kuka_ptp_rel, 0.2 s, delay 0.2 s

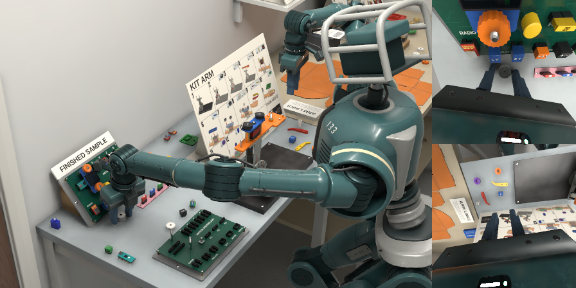R joints 151 69 -113 133 -51 102 77, 263 -258 1001, 0 -1 -100, 23 97 -1, 25. L joints 104 27 -121 59 -64 64 -9, 636 219 816, 18 -13 -98, -56 -83 1, 37. Torso joints 252. Base. Camera 60 1492 1935, 20 -81 -54, -97 -24 0

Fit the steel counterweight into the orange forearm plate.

L: PTP_REL {A1 -0.07, A2 -0.12, A3 0.02, A4 -0.11, A5 0.02, A6 0.01, A7 0.04}
L: GRIP(12.6)
